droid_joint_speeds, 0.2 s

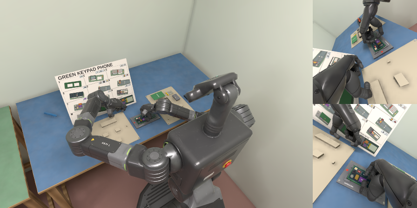R joints 34 13 -52 111 8 -92 60, 438 10 17, 0 17 -98, 100 -1 0, 5, tips 17 32 106, 18 62 108, 6 43 74, -10 40 66, -22 39 59. L joints 78 38 -89 73 114 -58 -61, 533 145 32, 0 0 -100, -9 100 0, 29, tips 16 -16 107, 16 -78 108, 6 -44 74, -10 -40 66, -22 -39 60. Torso joints 294. Base. Camera -212 437 1015, 53 -41 -74, -54 -84 9

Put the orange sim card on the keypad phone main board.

[-0.06, 0.02, -0.03, -0.02, -0.04, 0.08, 0.02, 0.94, 0.000, 0.000, 0.000, 0.000, 0.000, 0.000, 0.000, 0.000, 0.000, 0.000, 0.000, 0.000, 0.000, 0.000, 0.000, 0.00, 0.00, 0.00, 0.00, 0.00, 0.00, 0.00, 0.69, 0.000, 0.000, 0.000, 0.000, 0.000, 0.000, 0.000, 0.000, 0.000, 0.000, 0.000, 0.000, 0.000, 0.000, 0.000, 0.000, 0.000, 0.000, 0.00]
